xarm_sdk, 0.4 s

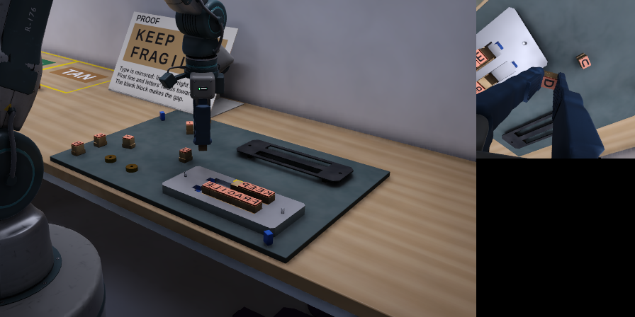R 511 39 90, 0 1 -100, 70 71 0, 20. Base. Camera -260 -699 523, 70 58 -41, 64 -77 1
arm.set_servo_cartesian([511.4, 38.9, 89.7, 179.8, -0.3, 135.6])
arm.set_gripper_position(187)
base.move(0.0, 0.0, 0.0)

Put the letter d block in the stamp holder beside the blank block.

arm.set_servo_cartesian([489.4, -2.7, 90.0, 179.7, -0.4, 186.3])
arm.set_gripper_position(5)
